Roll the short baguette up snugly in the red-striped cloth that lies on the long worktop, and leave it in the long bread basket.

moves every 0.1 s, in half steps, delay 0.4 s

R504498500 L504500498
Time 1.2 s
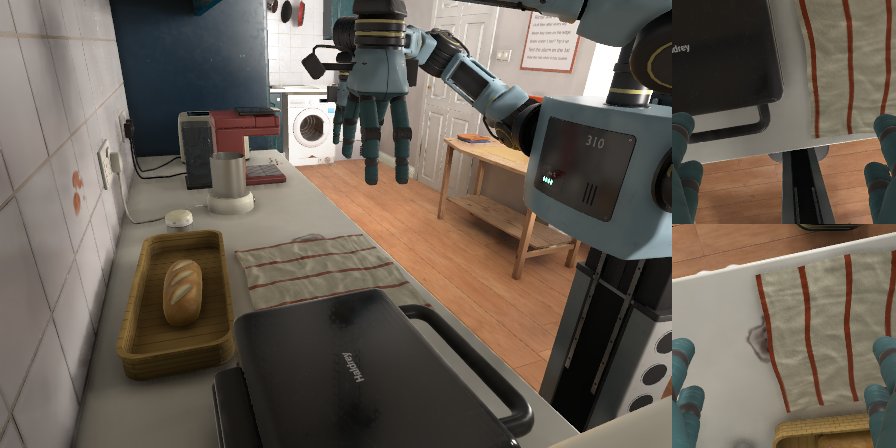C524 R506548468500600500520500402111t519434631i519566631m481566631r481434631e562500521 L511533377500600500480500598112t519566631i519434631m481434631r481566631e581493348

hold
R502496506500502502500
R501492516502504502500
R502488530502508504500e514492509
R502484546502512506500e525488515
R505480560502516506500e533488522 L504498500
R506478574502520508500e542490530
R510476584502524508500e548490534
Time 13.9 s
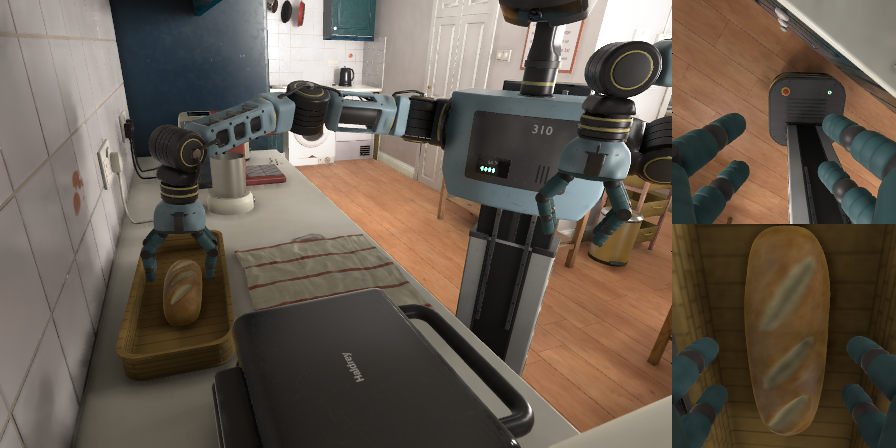C524 R430597406491600497595510531082t519450632i519549632m481549632r481451632e483530468 L589558386500600500416500554049t519533631i519468631m481468631r481532631e665493375

Rt500499500i500501500m500501500r500499500
Rt500500499r500499500
Rt500504500i500495500m500495500r500504500
Rt500504500i500496500m500496500r500504500
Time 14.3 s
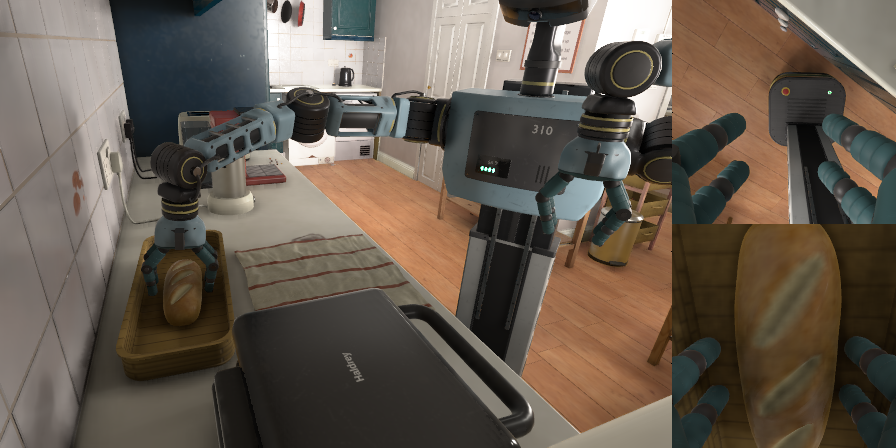C524 R430602406491600497595510531077t519452631i519546631m481546631r481454631e483533466 L589558386500600500416500554049t519533631i519468631m481468631r481532631e665493375

Rt500505500i500496500m500496500r500504500
Rt500505500i500496500m500496500r500504500
Ri500495500m500495500r500504500
Rt500505500r500504500
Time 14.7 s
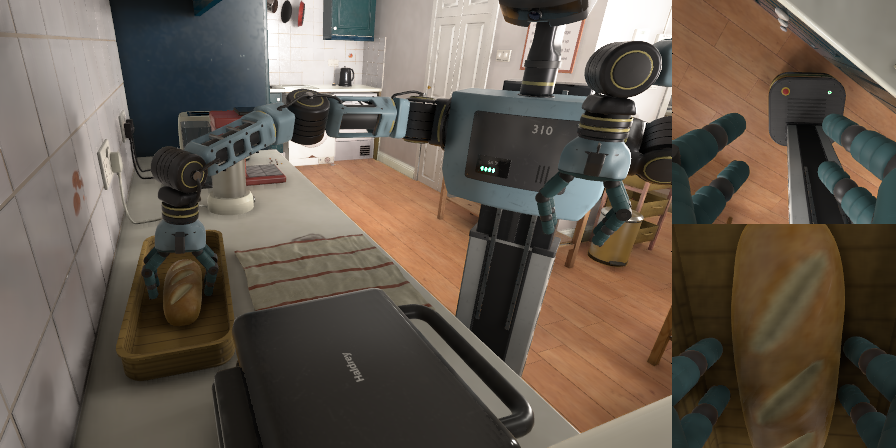C524 R430603406490599497595510531073t519455631i519544631m481544631r481455631e483534466 L590558386500600500416500554049t519533631i519468631m481468631r481532631e665493375

Rt500505500i500495500m500495500r500504500
Rt500500499i500500499m500495500r500505500
Rt500499500m500500499
Rm500501500r500505500
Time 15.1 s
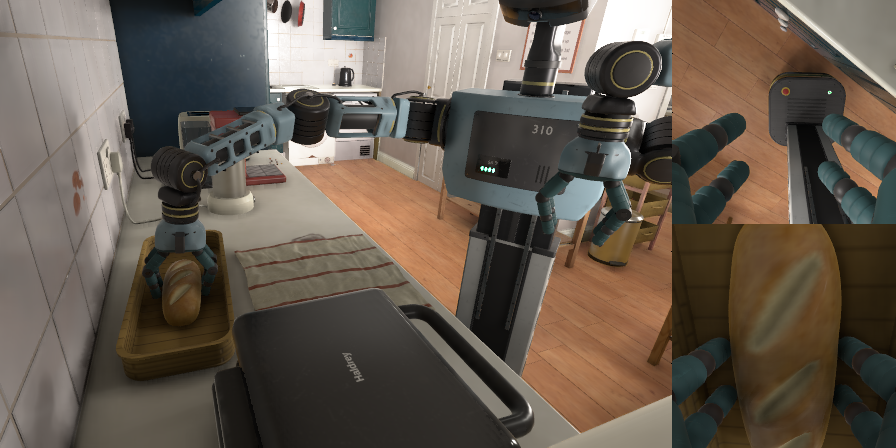C524 R430602406490599497595510531063t519460631i519540631m481539631r481460631e483534466 L589558386500600500416500554049t519533631i519468631m481468631r481532631e665493375

Rt500503500i500496500m500497499r500503499
Rt500507500i500491500m500490500r500508499
Rt500510499i500485499m500485498r500513498
Rm500485498r500514498
R504496501t500509499
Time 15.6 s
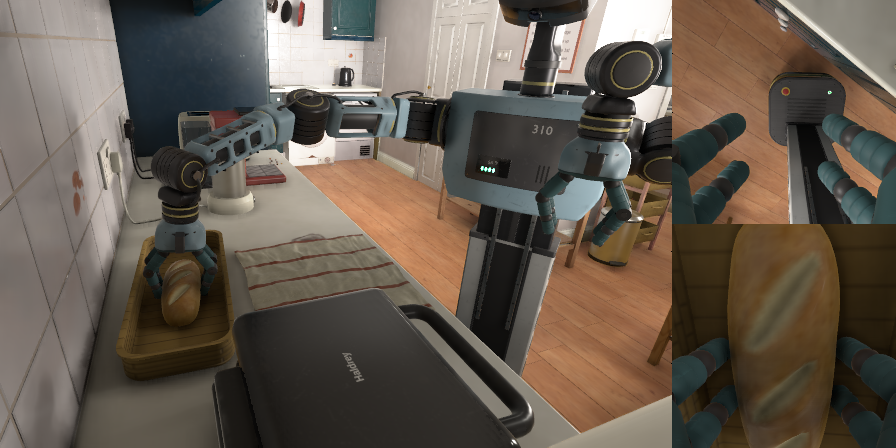C524 R430603406490599497595510531063t519460631i519540631m481538631r481463631e483534466 L589558386500600500416500554049t519533631i519468631m481468631r481532631e665493375

R506480503
R507462504
R510448504
R512442505
R513440504
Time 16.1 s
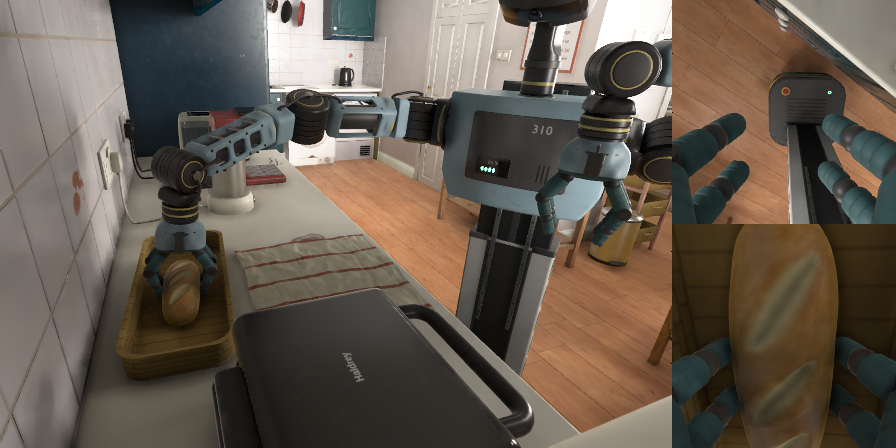C524 R430601406490599497595510531059t519462631i519537631m481536631r481465631e483533467 L589558386500600500416500554049t519533631i519468631m481468631r481532631e665493375

R510442504
R507458504
R506478503
hold
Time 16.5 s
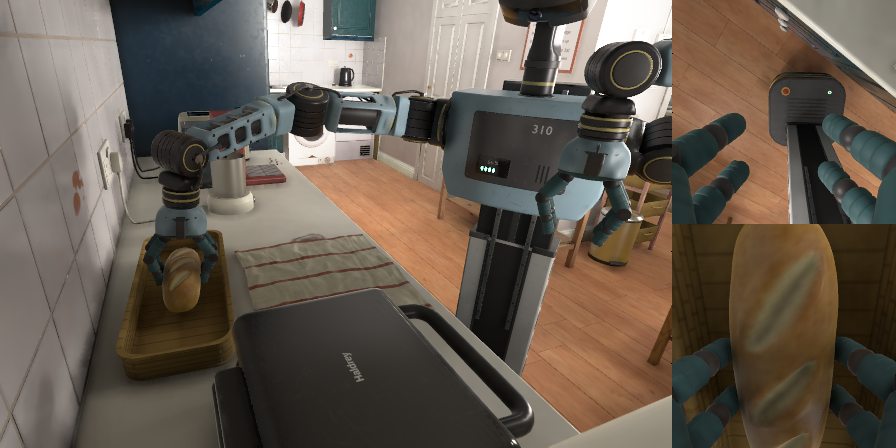C524 R431592407490599497595510531058t519462631i519537631m481536631r481465631e482529470 L589558386500600500416500554049t519533631i519468631m481468631r481532631e665493375

hold
hold
R530484511
R556472518e493470550
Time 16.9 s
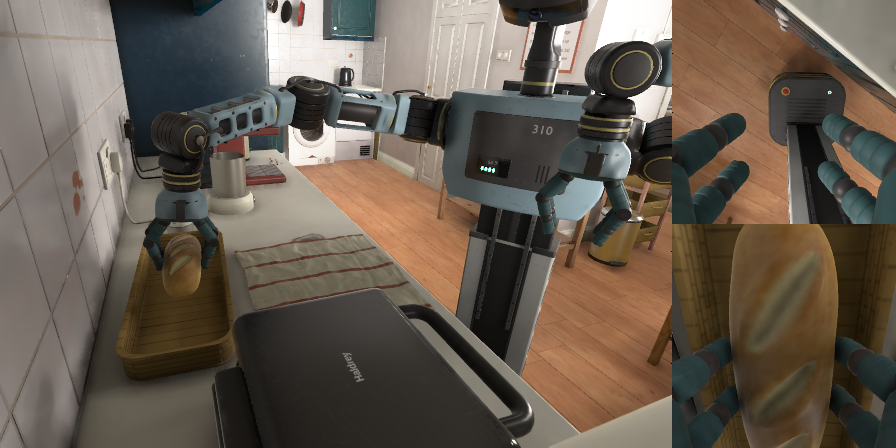C524 R431588407490599497595510531058t519462631i519537631m481536631r481465631e482527470 L589558386500600500416500554049t519533631i519468631m481468631r481532631e665493375

R581464527
R591468531
R598480535
R605492536
R612500537500498497500
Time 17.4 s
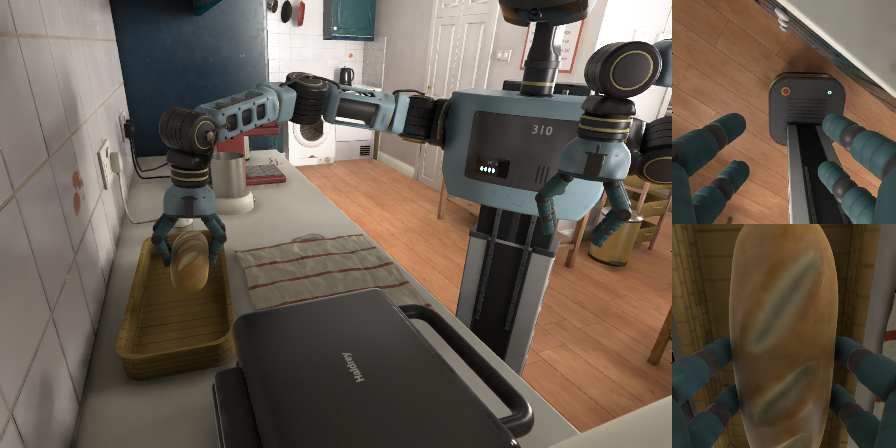C524 R438585409490599497594511531058t519462631i519537631m481536631r481465631e481523478 L589558386500600500416500554049t519533631i519468631m481468631r481532631e665493375

R618504539500496497500
R624508542501494499500
R625510543501494499500
R622514540501494499500
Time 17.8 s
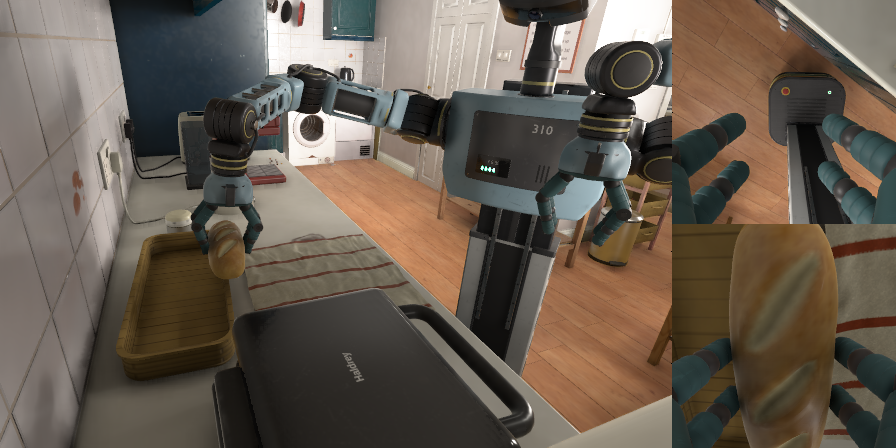C524 R454583414490599496594511531058t519462631i519537631m481536631r481465631e480521490 L589558386500600500416500554049t519533631i519468631m481468631r481532631e665493375

R618516539500494497500e504504531
R607520537e504504522
R592522532501496499500
R577528529501498499500
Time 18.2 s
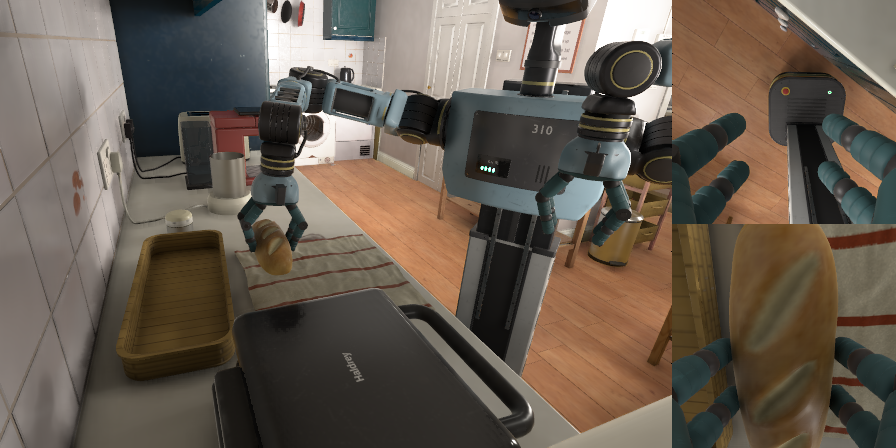C524 R477586422490599496593511535058t519462631i519537631m481536631r481465631e481524499 L590558386500600500416500554049t519533631i519468631m481468631r481532631e665493375

R564536525
R552546520e496524502
R542548516
R527536511
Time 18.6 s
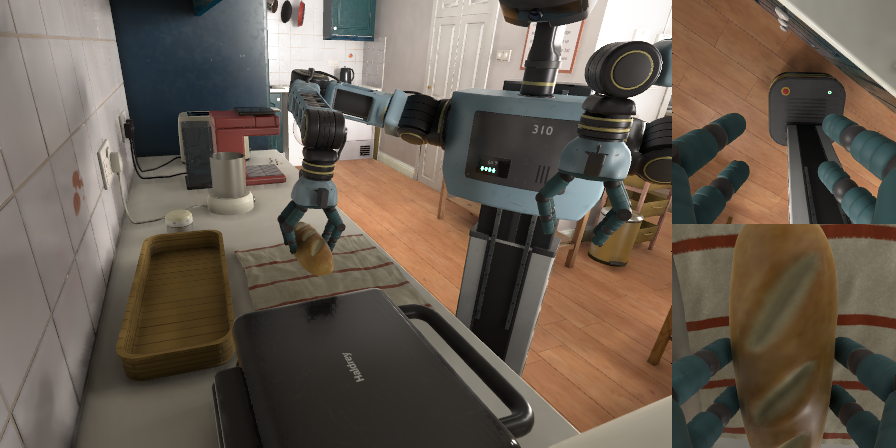C524 R492590427490599496592511536058t519462631i519537631m481536631r481465631e481524503 L590558386500600500416500554049t519533631i519468631m481468631r481532631e665493375

R516518506
hold
R503500503
hold
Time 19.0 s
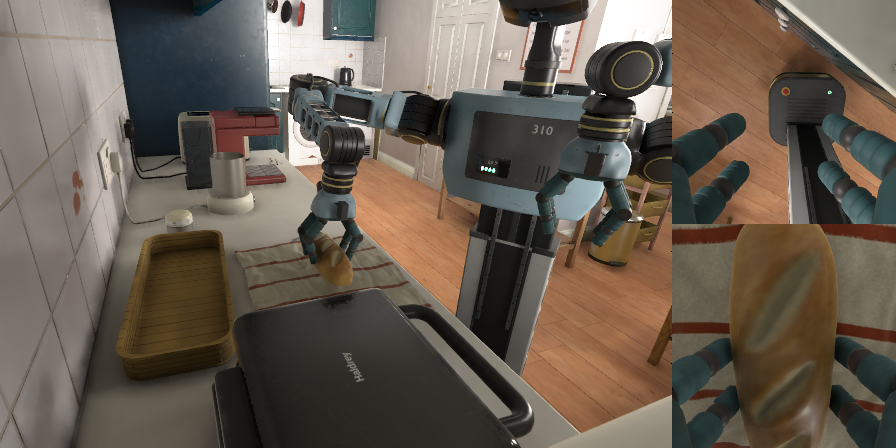C524 R498597429490599496593510536058t519462631i519537631m481536631r481465631e481528503 L589558386500600500416500554049t519533631i519468631m481468631r481532631e665493375

hold
R501514501
R501530501
R501536501
R501528501t500506500i500490499m500490499r500509499
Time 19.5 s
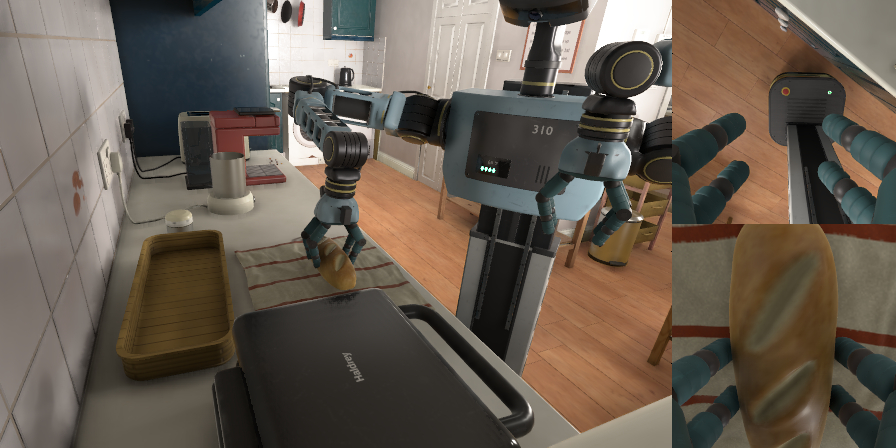C524 R498597429491599496593510536058t519462631i519537631m481536631r481465631e480528503 L590558386500600500416500554049t519533631i519468631m481468631r481532631e665493375

R501516501t500502500i500497500m500497500r500503500
Rt500499500i500501500m500501500r500499500
Rt500497500i500503500m500503500r500497500
Rt500495500i500505500m500505500r500495500
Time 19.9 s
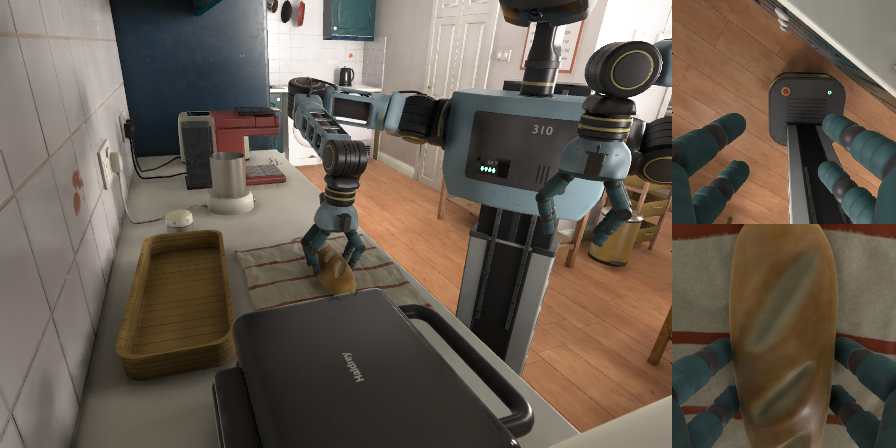C524 R498603429491600497593510536059t519462631i519537631m481536631r481465631e480529502 L589558386500600500416500554049t519533631i519468631m481468631r481532631e665493375

Rt500490500i500510500m500511500r500488500
Rt500493500i500507500m500509500r500491500
Rm500506500
Rm500502500
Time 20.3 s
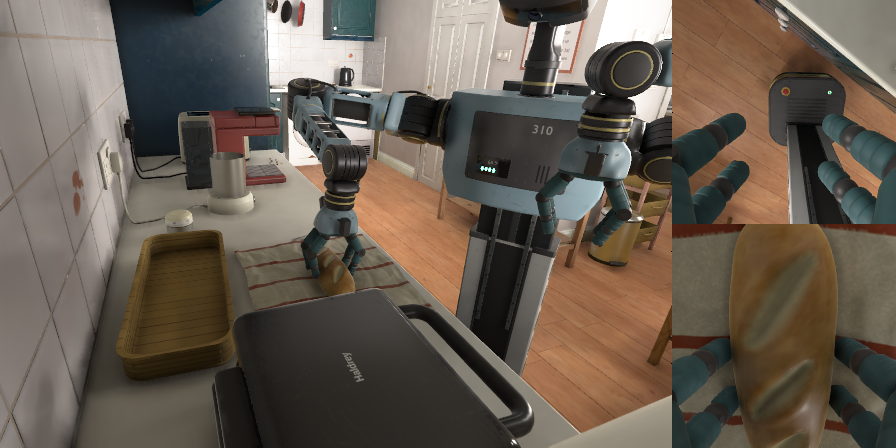C524 R498603429491599496593510536064t519459631i519540631m481539631r481462631e480530502 L590558386500600500416500554049t519533631i519468631m481468631r481532631e665493375

hold
Rt500501500
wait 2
R504466501500498500500t500499500i500501500m500501500r500499500 L501510501
R506434503500496500500 L501520501
R510416504500492500500 L501530501
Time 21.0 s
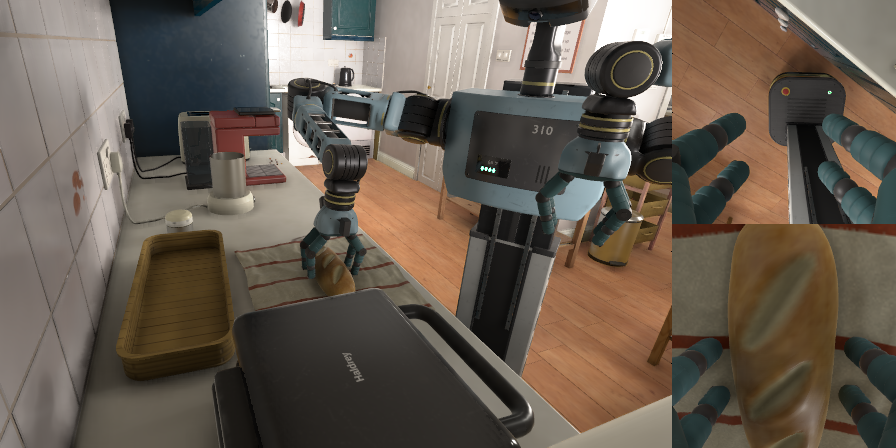C524 R498603429491599496593510536077t519453631i519547631m481547631r481453631e480530502 L590558386500600500416500554049t519533631i519468631m481468631r481532631e665493375

R512424505500488500500 L503532503
R514448505500482500500 L501534501
R516470503500478500500t500501500m500499500 L500532503
R521486503501468499500 L500532503e491502495
R527490500501460499500i500499500r500501500 L500532503501502501500e491502495
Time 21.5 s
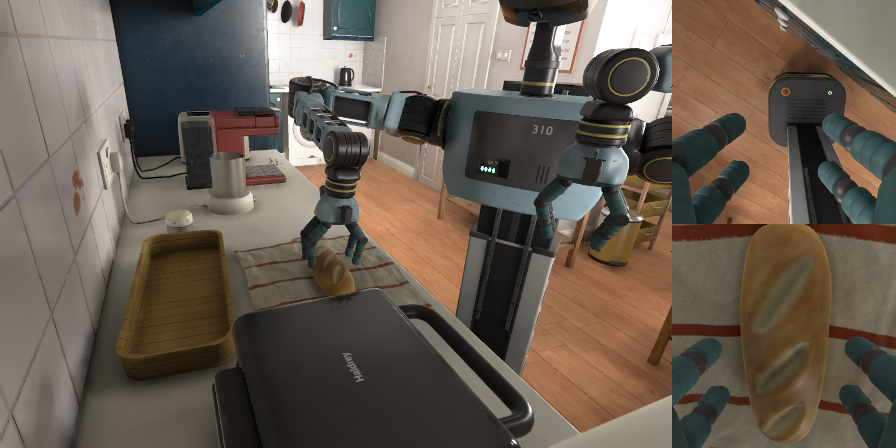C524 R499592430491599496591510540079t519452631i519547631m481548631r481453631e481528504 L589563386500600500416500554049t519533631i519468631m481468631r481532631e664494374

R531492498501450499500t500505500i500493500m500493500r500507500 L501532501
R535492497501442499500t500501500i500499500m500499500r500501500 L501532501
R541494494503432497500t500505500i500494500m500494500r500506500e498486485 L501534501
R546494493503424497500t500501500i500499500m500499500r500501500e500480476 L501532501
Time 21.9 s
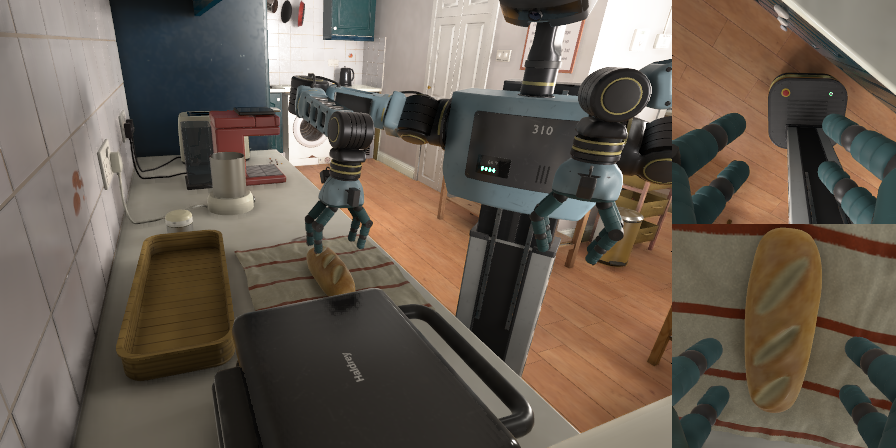C524 R501589430492600495585510552078t519453631i519547631m481547631r481453631e481527505 L589567386500600500416500554049t519533631i519468631m481468631r481532631e662494373

R548496492503418497500t500505500i500493500m500493500r500507500e500482470 L501530501
R548496492504416498500t500501500i500499500m500499500r500501500 L501528501
R549496490504416498500t500505500i500494500m500494500r500506500 L500528503
R549496490504416498500t500501500i500499500m500499500r500501500 L500526503
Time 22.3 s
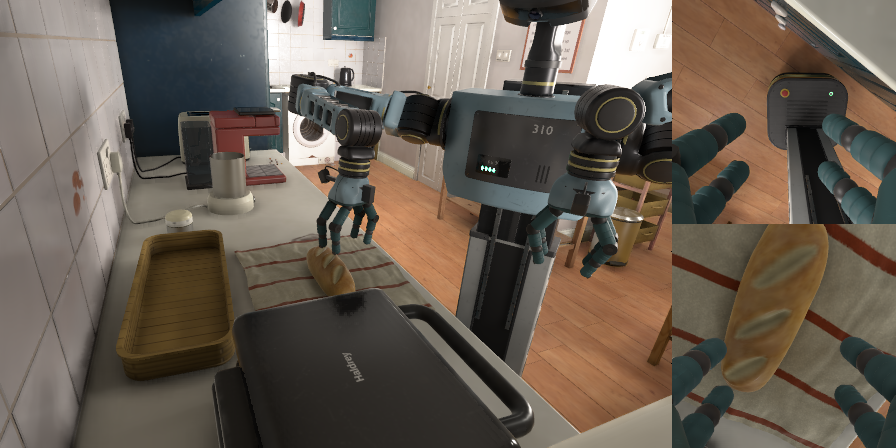C524 R507588429495600494563508577070t519457631i519543631m481543631r481457631e481525502 L589573386500600500416500554049t519533631i519468631m481468631r481532631e660495372

R549496490504414498500t500505500i500493500m500493500r500507500 L501524501
R549498490503414500500t500501500i500499500m500499500r500501500 L501522501
R549498490503414500500t500505500i500493500m500494500r500506500e503482455 L501522501499502501500
R549498490503416500500t500501500i500499500m500499500r500501500e506478452 L500520503
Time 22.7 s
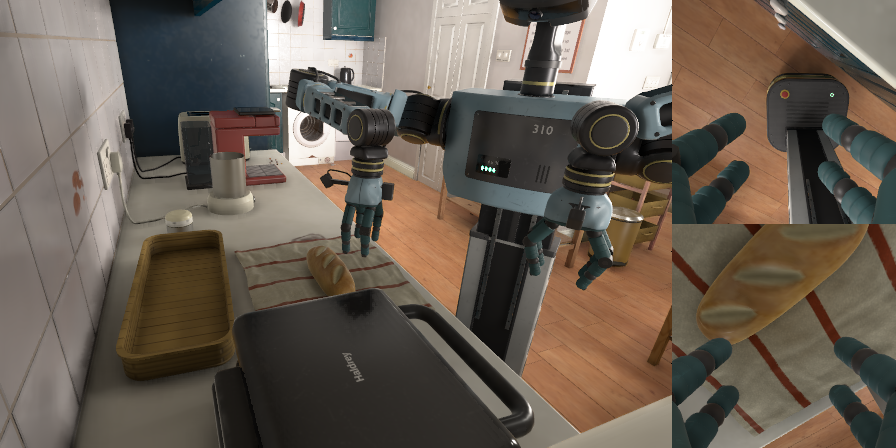C524 R515587427499600495520505598062t519460631i519539631m481539631r481461631e480523497 L589578387500600500416500554049t519533631i519468631m481468631r481532631e658496371

R548498489504416501500t500504499i500494499m500494499r500506499 L501520501
R548498489504414501500t500503500i500499500m500499500r500502500 L501520501
R548500489503414503500t500504500i500495499m500495499r500505499 L501520501e491512489
R546500491501418501500t500501500i500501500m500501500r500499500 L501518501
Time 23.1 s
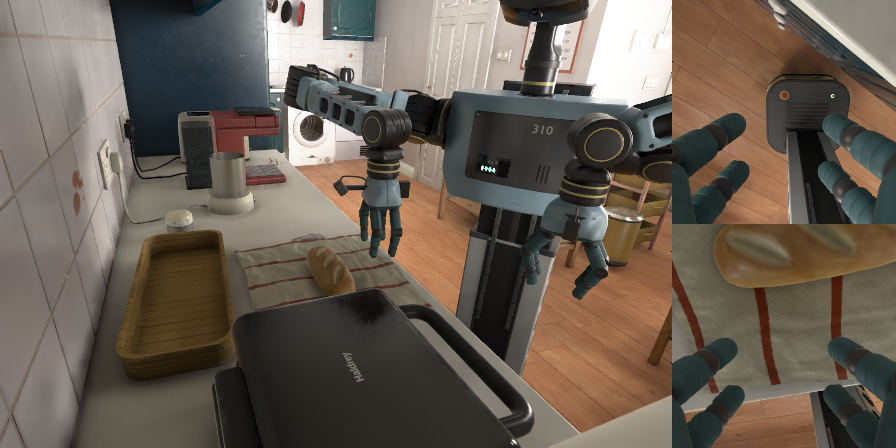C524 R523587425501600497471503596055t519464631i519535631m481535631r481465631e481520489 L589582387500600500416500555049t519533631i519468631m481468631r481532631e657497370

R535500494501442501500m500501500r500499500 L500512503500500500500
Rt500499500
hold
hold
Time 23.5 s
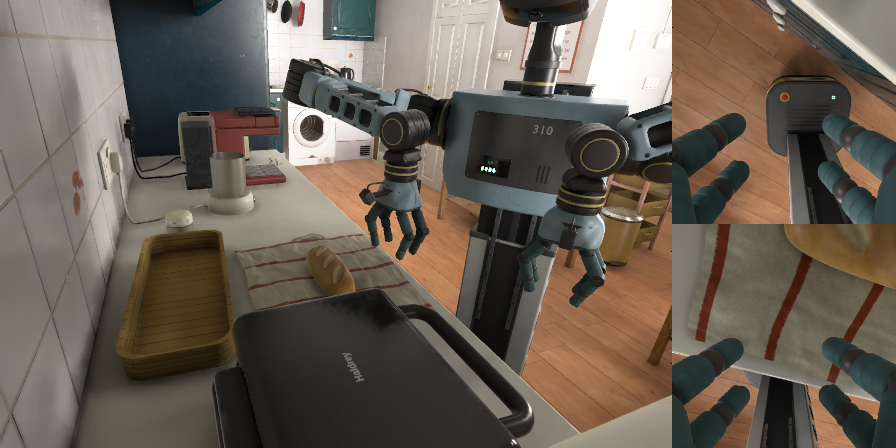C524 R531587424500600500429500570047t519467631i519531631m481532631r481469631e482518480 L589585387500600500417500555049t519533631i519468631m481468631r481532631e656498369

hold
hold
hold
hold
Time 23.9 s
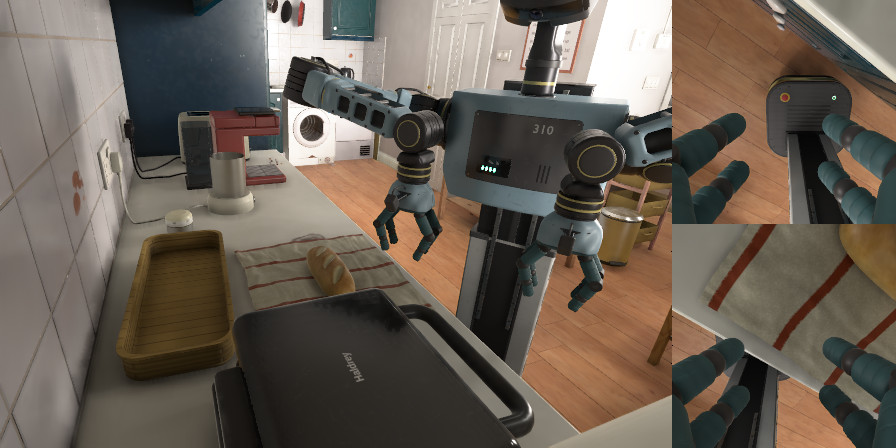C524 R534587423500600500417500555050t519467631i519533631m481533631r481467631e483517477 L588587387500600500417500555049t519533631i519468631m481468631r481532631e655499368

hold
R499500501
hold
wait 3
B500500497
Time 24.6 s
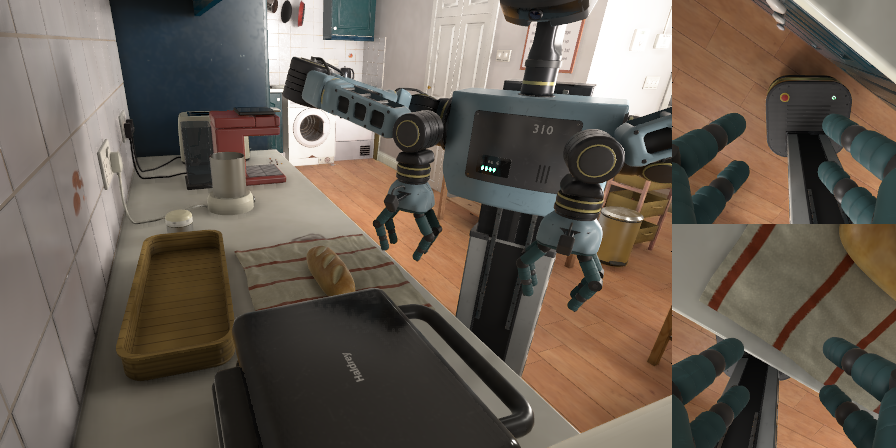C524 R534587423500600500417500555050t519467631i519533631m481533631r481467631e483517477 L588587387500600500417500555049t519533631i519468631m481468631r481532631e655499368

B500500488
B500500474
B500500459
B500500447
B500501437
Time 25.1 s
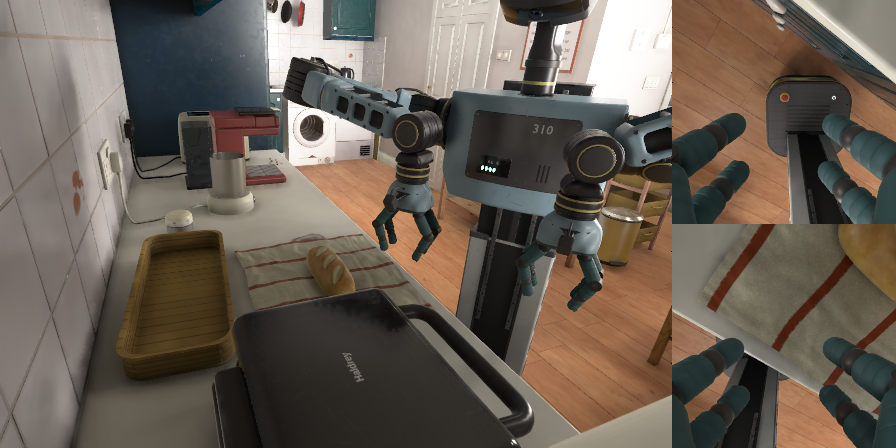C524 R533587423500600500417500556050t519467631i519533631m481533631r481467631e483517479 L588587387500600500417500556049t519533631i519468631m481468631r481532631e654499368

B500501430
R503498502 B500501424
B500500421
B500500421
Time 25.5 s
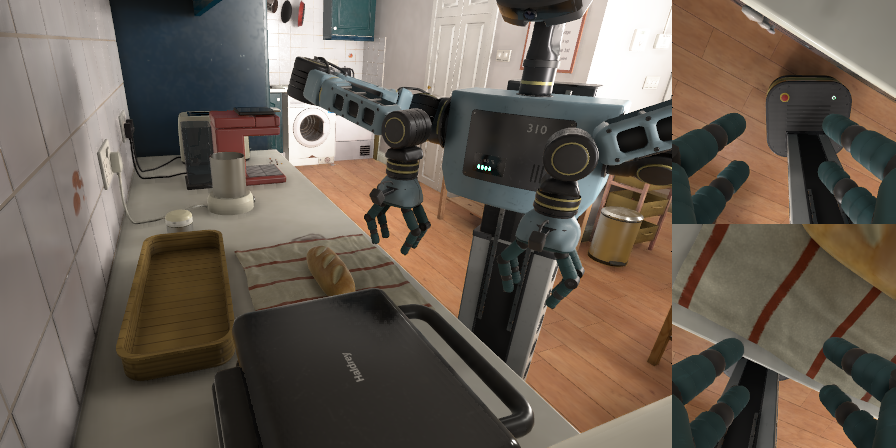C524 R527587434500600500426500568050t519467631i519533631m481533631r481467631e485517496 L576587390500600500426500567049t519533631i519468631m481468631r481532631e639499362

B500500425
B500500430
B500500438
B500500448
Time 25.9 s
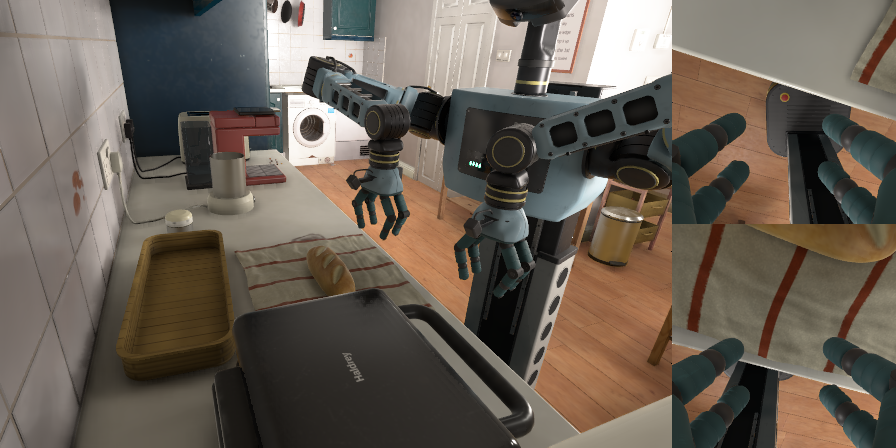C524 R521587453500600500443500582050t519467631i519533631m481533631r481467631e494517523 L558587399500600500443500582049t519533631i519468631m481468631r481532631e613499357

B500501461
B500501474
hold
hold
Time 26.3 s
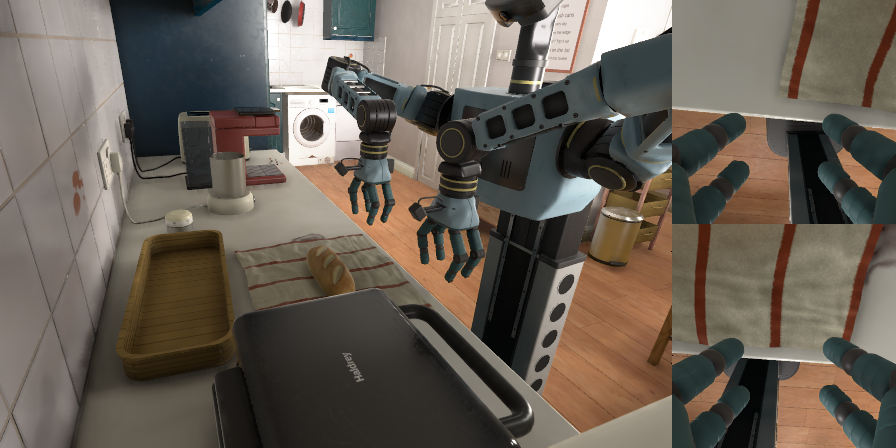C524 R519587467500600500458500591050t519467631i519533631m481533631r481467631e505517542 L547587408500600500457500590049t519533631i519468631m481468631r481532631e592499358

hold
hold
hold
R505526505 L504524502e483524494
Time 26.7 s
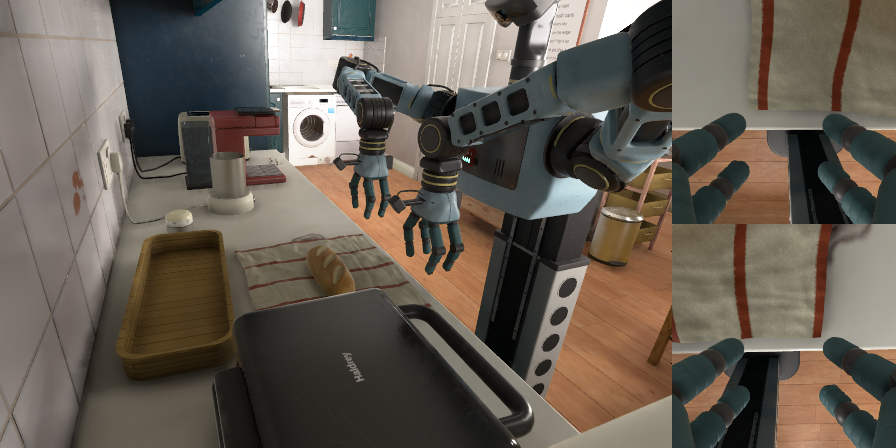C524 R519587473500600500463500593050t519467631i519533631m481533631r481467631e508517547 L543587412500600500463500593049t519533631i519468631m481468631r481532631e587499358

R507550507 L503550504e469538490
R509568507 L505568507e461550489
R507568507 L503570506e461552491
R507560505 L503562504e469542494
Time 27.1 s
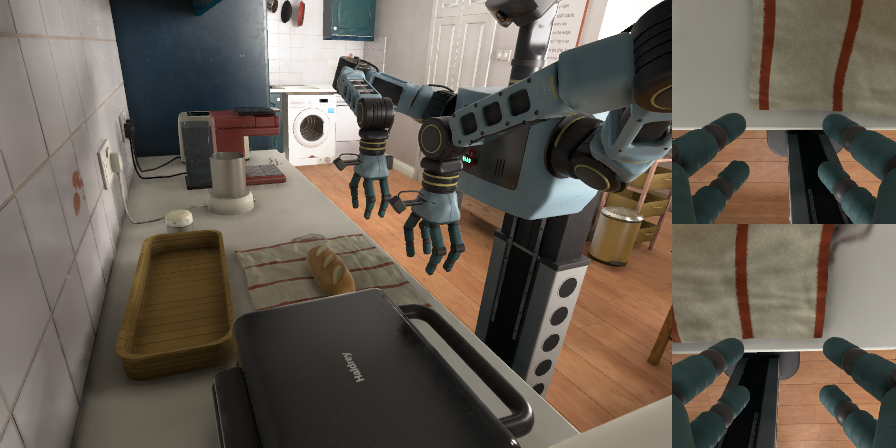C524 R519589473500600500463500593050t519467631i519533631m481533631r481467631e508518547 L544588412500600500463500593049t519533631i519468631m481468631r481532631e587499358

R507552505 L503552504e472534498
R506544503 L504544502e478528499
R504538502 L504538502e482530496
R502530500 L502530500e486530496
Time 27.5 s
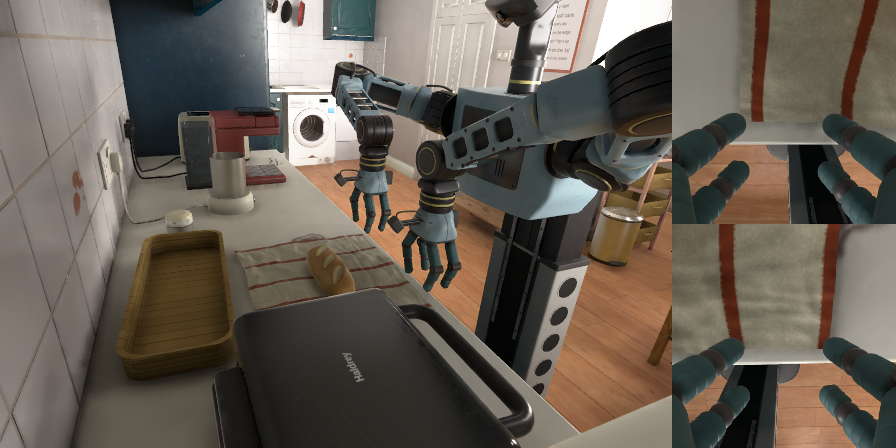C524 R520600474500600500463500593050t519467631i519533631m481533631r481467631e506522545 L544600413500600500463500593049t519533631i519468631m481468631r481532631e581507357

R502524500 L502524500e491530493
R502514500 L502514500
hold
hold
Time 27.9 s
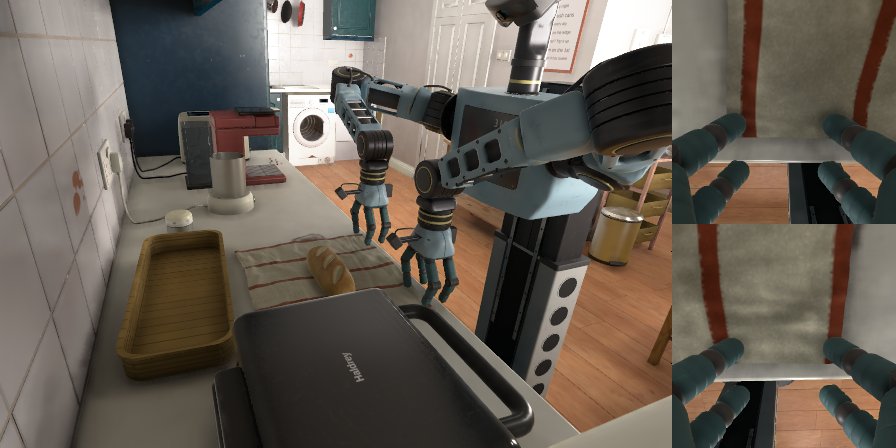C524 R521606474500600500463500593050t519467631i519533631m481533631r481467631e505525544 L544606413500600500463500593049t519533631i519468631m481468631r481532631e578512356

Li500499500
Rt500500501i500500501 L502504500
Lt500501500
Rt500505500i500495500m500495500r500505500 Lt500495500i500505500m500505500r500495500
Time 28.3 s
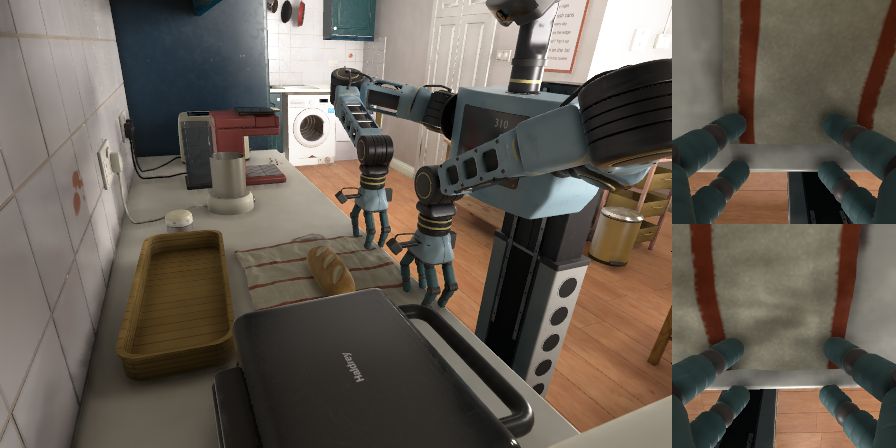C524 R521607474499600500463500593050t519467631i519533631m481533631r481467631e505525544 L544607413499600500463500593049t519533631i519467631m481468631r481532631e577514355

R502502496i500495500 L499502504
R503500494t500505500 L499500506r500495500
R503500492t500505500i500495500m500495500r500505500 L499500508t500495500i500504500m500505500r500495500
R503500494t500505500i500495500m500495500r500505500 L499500506t500495500i500504500m500505500r500495500
R505500495t500505500m500495500r500505500 L499500506t500495500i500504500m500505500r500495500
R505502495t500505500i500495500m500495500r500505500 L499500506t500495500i500504500m500505500r500495500
R505502495t500505500m500495500r500504500 L499502508t500495500i500504500m500505500r500495500
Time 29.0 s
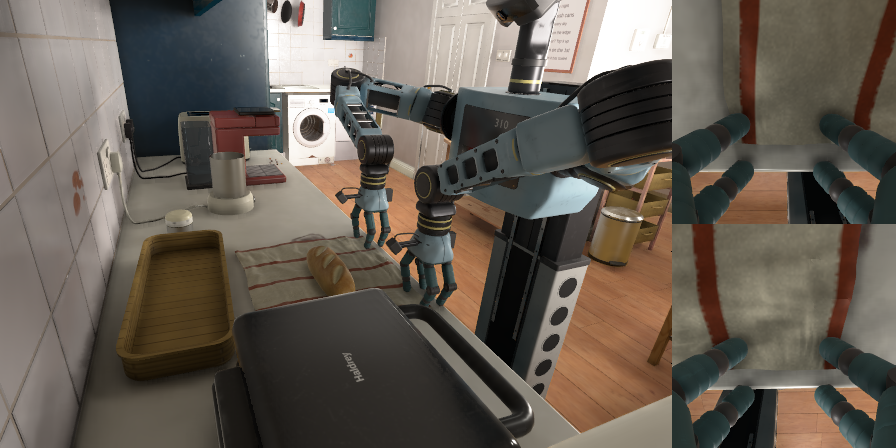C524 R521607473500600500463500593042t519471631i519529631m481528631r481472631e505525543 L543607414499600500463500593041t519529631i519471631m481472631r481527631e577514356

R505502495t500505500i500495500m500495500r500504500 L499502508t500495500i500504500m500505500r500495500
R505502495t500505500i500496500m500496500r500504500 Lt500495500i500504500m500505500r500495500
Rt500505500i500496500m500496500r500504500 L499502506t500495500i500499500m500505500r500495500
R505502495t500505500i500496500m500496500r500504500 L499502506t500495500m500505500r500495500
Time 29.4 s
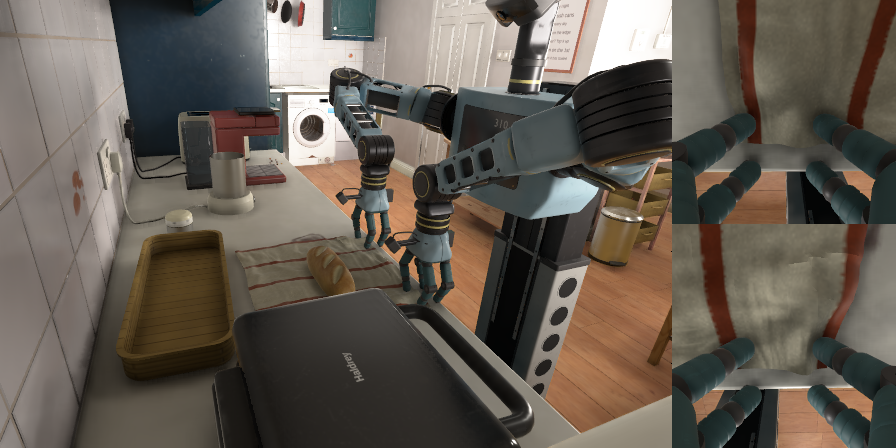C524 R521607472500600500463500593033t519475631i519525631m481522631r481478631e504525541 L543607415500600500463500593033t519525631i519476631m481478631r481522631e576514356

R505502495t500505500i500496500m500496500r500504500 L499502506t500494500m500505500r500495500
R505502495t500506499i500496500m500496500r500504500 L499502506t500494500m500505500r500495500
R503502494t500506500i500496500m500496500r500504500 L499502506t500494500m500505500r500495500
R503502494i500496500m500496500r500504500 L499502506t500494500m500505500r500495500
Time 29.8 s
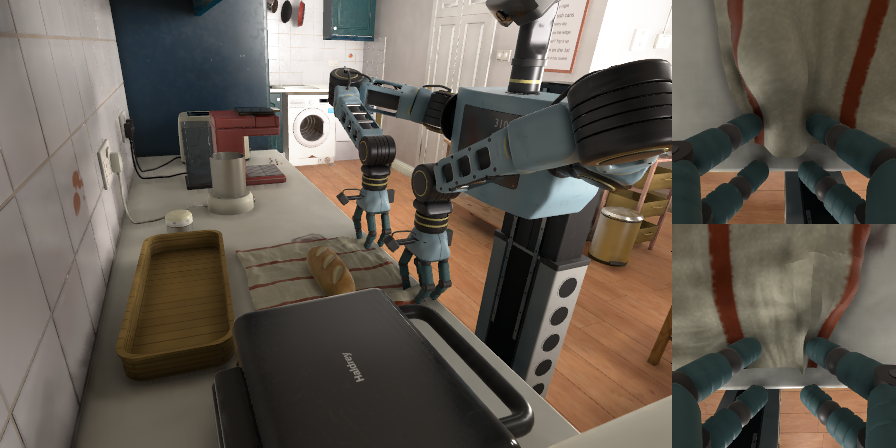C524 R522607471500600500463500593025t519479631i519521631m481518631r481482631e504525540 L543607416499600500463500593027t519521631i519477631m481483631r481517631e575514357

Rt500505500i500496500m500496500r500504500 Lt500500499m500505500r500495500
R502502498t500506499i500502500m500496500r500504500 L502502502m500505500r500495500
Rm500496500r500499500 Lm500505500r500495500
Rt500505500m500501500 Lm500505500r500495500
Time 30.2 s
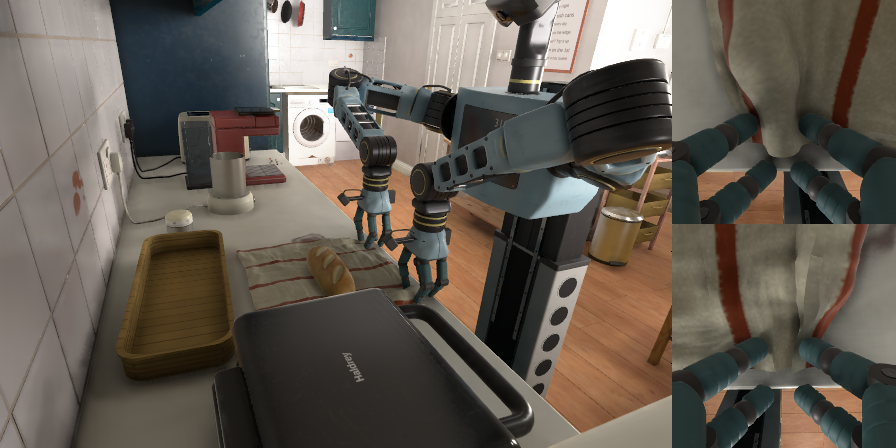C524 R522607470500600500463500593016t519484631i519517631m481514631r481486631e503525539 L542607417499600500463499593024t519516632i519476631m481489631r481511631e574514358

Rt500504500 Lm500506500r500494500
Rt500504500 Lt500501500m500506499r500493499
Rt500504500 Lt500496499i500507499m500509496r500491496
Rt500504500 Lt500488496i500519494m500521488r500479488
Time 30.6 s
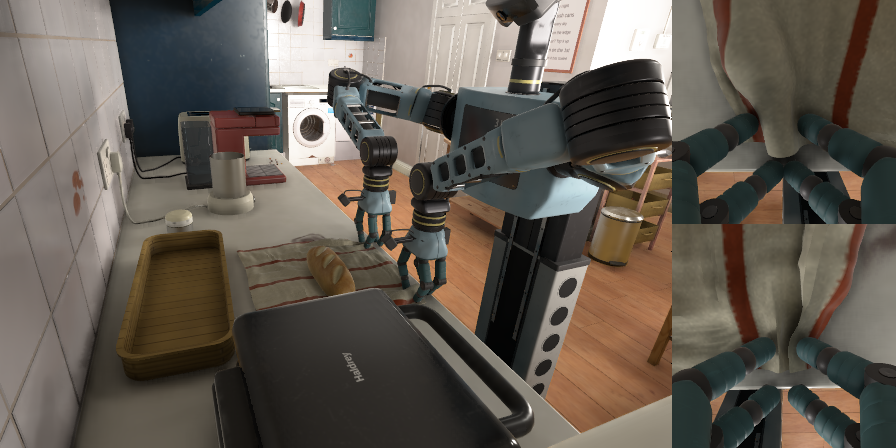C524 R522607469500600500463500593011t519490631i519517630m481509631r481488631e503525538 L542607417500600500463500593025t519516631i519476631m481493632r481507632e573514358

Rt500504500 Lt500481491i500530487m500531479r500470479
Rt500504500 Lt500482491i500527487m500533477r500467477
Rt500504500 Lt500488494i500518491m500533477r500467477
Rt500504498i500494498m500493497r500507497
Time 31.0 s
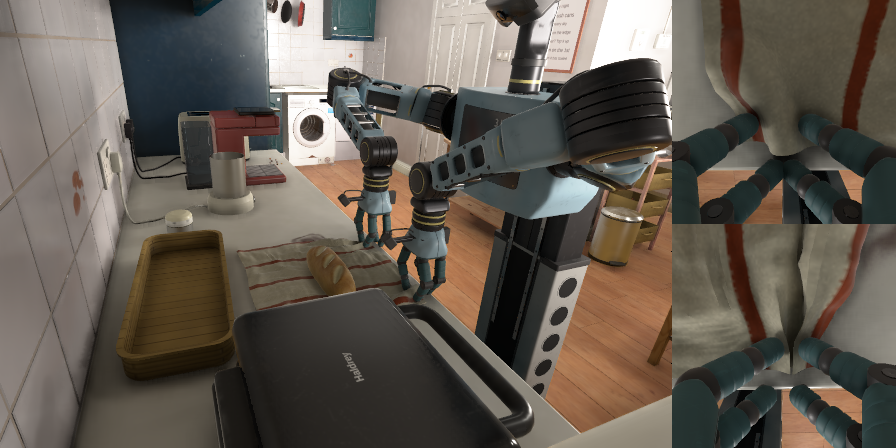C524 R522607469500600500463500593006t519494631i519517630m481512631r481487631e503525538 L542607417500600500463500593015t519512629i519482630m481494632r481505632e573514358

Rt500511494i500481493m500481492r500519492
Rt500518489i500471486m500472484r500528485
Rt500518489i500471485m500475485r500525485
hold
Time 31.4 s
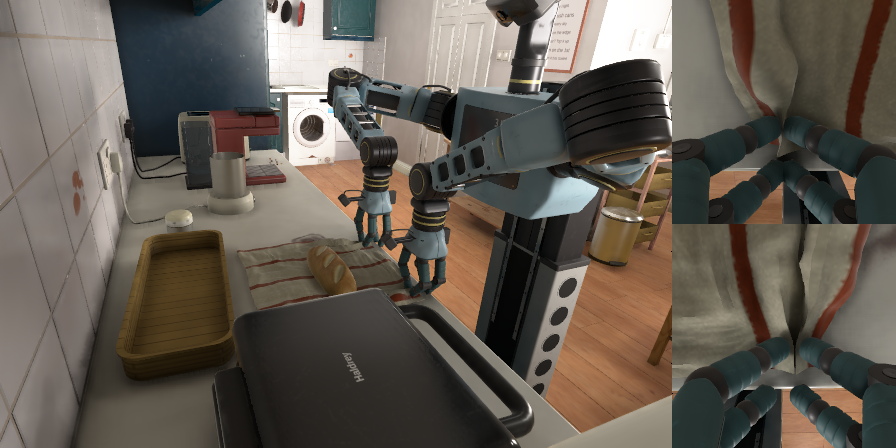C524 R522607469500600500463500593004t519497631i519518631m481512631r481487631e503525538 L542607417500600500463500593000t519507627i519491627m481495632r481505632e573514358

hold
R511490505500502500500 L511492505
R519478506500506500500 L521480509500496500500
R521466507500510500500 L521466511500492500500
R516456504500514500500 L515456508500486500500
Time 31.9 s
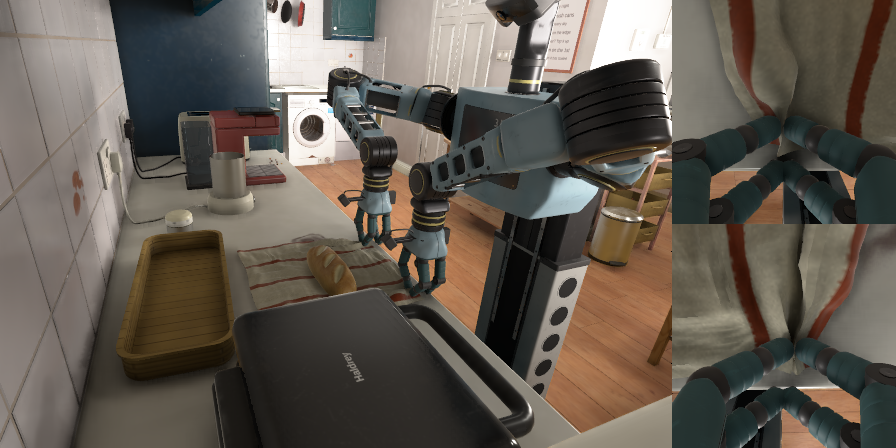C524 R522607469500600500463500593000t519499630i519515630m481504628r481494628e503525538 L542607417500600500463500593000t519507627i519491627m481495632r481504632e573514358

R500446498500522500500 L498446502500478500500
R483438492500530500500 L482438496500470500500
R464432481500542500500 L463432487500458500500
R451434476500552500500 L448434483500450500500
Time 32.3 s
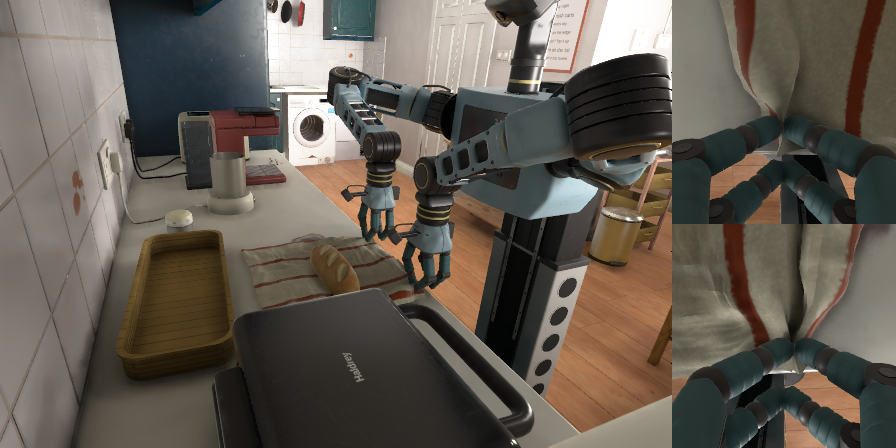C524 R525602470500600500468500595000t519499630i519515630m481504628r481494628e504523540 L545602418500600500460500591000t518507627i519491627m481495632r481505632e575512358

R437442470502560498500e504474486 L434442480500442498500e500478512
R428454467502564498500i500472485e501476480 L424454476500436498500
R420466464502568496500 L415466473501432496500
R414476461502572498500t500518489 L411478471499428496500
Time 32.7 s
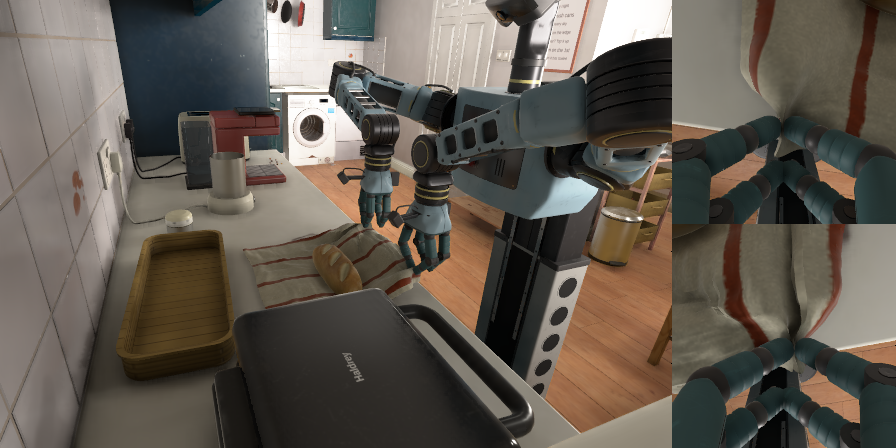C524 R519591467500600500492500600000t519499630i519514630m481504628r481494628e505519541 L538591417500600500438500578000t518507627i519491627m481495632r481505632e578508357

R412490461504576497500 L409492470499426494500
R416504463504578497500 L413504471499424492500
R422518466507578495500 L419516474499424492500
R427526469509576493500 L427524475497424490500
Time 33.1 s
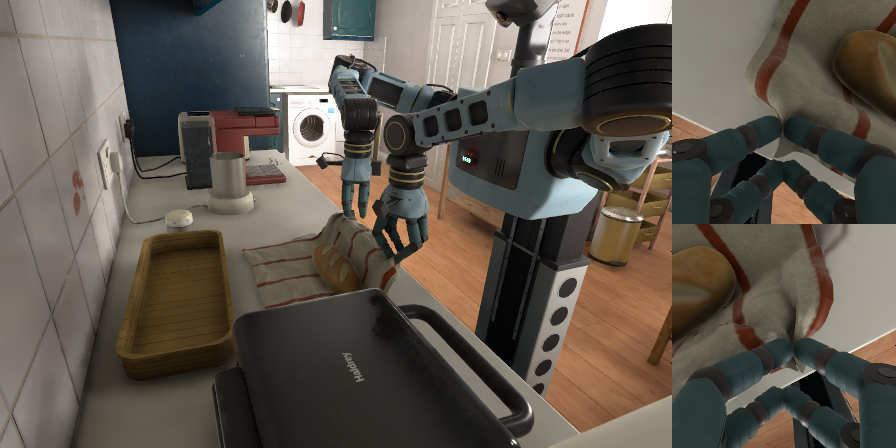C524 R506585461502600501531498595000t518499630i519514630m481504628r481494628e505516537 L524585412502600501413502549000t518507627i519491627m481495632r481505632e576506360

R439532474509574493500 L438532478497426490500
R450534480511572493500 L450536482498428488500
R460538485511570493500 L460538485496432487500e460524533
R467540488513564494500 L467538488496436487500
